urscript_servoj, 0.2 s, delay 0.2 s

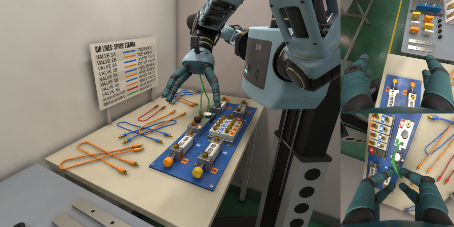R joints 85 101 -63 141 -62 106 -123, 247 -315 277, -15 9 -99, 97 -20 -16, 9, tips 18 -13 131, 19 13 131, -19 12 131, -19 -12 131. L joints 142 29 -118 131 -70 102 64, 346 201 314, 22 60 -77, 94 -35 0, 112, tips 19 66 131, 19 -66 131, -19 -66 131, -19 66 131. Torso joints 772. Base. Camera 398 711 495, 1 -92 -40, -100 0 -2
servoj([1.4904, 1.7699, -1.0944, 2.4611, -1.0757, 1.8537, -2.1520]) # right
rq_move(233) # right
set_thumb([0.018, -0.013, 0.131]) # right
set_index([0.019, 0.013, 0.131]) # right
set_middle([-0.019, 0.012, 0.131]) # right
set_ring([-0.019, -0.012, 0.131]) # right
servoj([2.4864, 0.5115, -2.0514, 2.2890, -1.2248, 1.7766, 1.1158]) # left
rq_move(0) # left
set_thumb([0.019, 0.066, 0.131]) # left
set_index([0.019, -0.066, 0.131]) # left
set_middle([-0.019, -0.066, 0.131]) # left
set_ring([-0.019, 0.066, 0.131]) # left
set_torso([0.772])
set_base([0.000, 0.000, 0.0000])

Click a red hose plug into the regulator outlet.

rq_move(255) # right
set_thumb([0.018, -0.006, 0.131]) # right
set_index([0.019, 0.005, 0.131]) # right
set_middle([-0.019, 0.003, 0.131]) # right
set_ring([-0.019, -0.004, 0.131]) # right
